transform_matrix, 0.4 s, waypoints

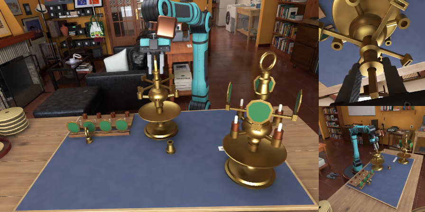R 680 -99 1140, 34 5 -94, -14 99 0, 33. Base. Camera 1421 156 1405, -83 -28 -47, -28 96 -8
matrix: -0.928 -0.142 0.344 0.680 -0.134 0.990 0.049 -0.099 -0.347 0.000 -0.938 1.140; gripper: 0.033
base: 0.000 0.000 0.000

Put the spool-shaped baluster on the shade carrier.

matrix: -0.931 -0.142 0.336 0.680 -0.134 0.990 0.047 -0.099 -0.340 -0.002 -0.941 1.138; gripper: 0.054
